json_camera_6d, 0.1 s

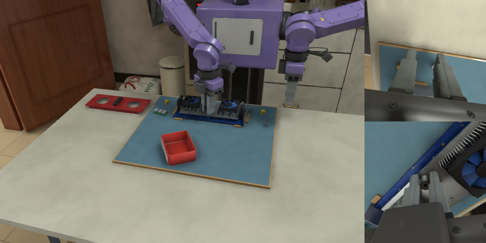R 91 -45 1091, 5 83 55, -60 -41 68, 15. L 345 -84 1008, 5 84 54, -29 53 -80, 27. Base. Camera 610, -5 -84 -54
{"right": {"position": [0.091, -0.045, 1.091], "rotation": [-0.797, 0.366, -0.480, -0.602, -0.413, 0.684], "gripper": 0.015}, "left": {"position": [0.345, -0.084, 1.008], "rotation": [0.955, 0.121, -0.272, -0.293, 0.530, -0.796], "gripper": 0.027}, "base": [0.000, 0.000, 0.000]}

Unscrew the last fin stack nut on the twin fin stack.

{"right": {"position": [0.092, -0.045, 1.091], "rotation": [-0.476, 0.503, -0.721, -0.878, -0.226, 0.421], "gripper": 0.000}, "left": {"position": [0.345, -0.084, 1.008], "rotation": [0.955, 0.120, -0.270, -0.292, 0.531, -0.795], "gripper": 0.027}, "base": [0.000, 0.000, 0.000]}
